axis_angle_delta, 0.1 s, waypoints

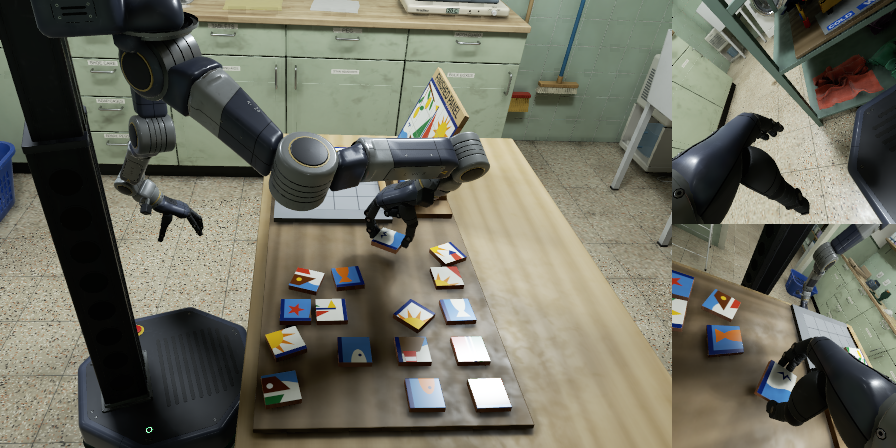R 461 -354 886, 0 0 -100, -62 78 0, 51, tips 15 14 124, 24 79 126, 6 79 125, -10 40 61, -21 39 55. L 104 289 506, 0 0 -100, -100 0 0, 96, tips 15 12 123, 21 -106 124, 4 -106 125, -13 -107 122, -28 -104 102. Base. Camera 14 -1111 1541, 32 74 -59, 93 -36 5

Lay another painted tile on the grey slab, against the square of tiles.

right position: -0.6 5.2 1.4; rotation: 0.01 0.00 -1.00 11.3; gripper: 3.6; thumb: 0.0 1.1 -0.2; index: -0.1 -0.6 -0.1; middle: 0.0 -0.6 -0.1; ring: 0.0 0.1 -0.3; little: 0.0 0.0 -0.1
left position: 0.0 0.1 0.0; rotation: -0.70 -0.70 0.14 0.1
base: 0.0 0.1 0.0
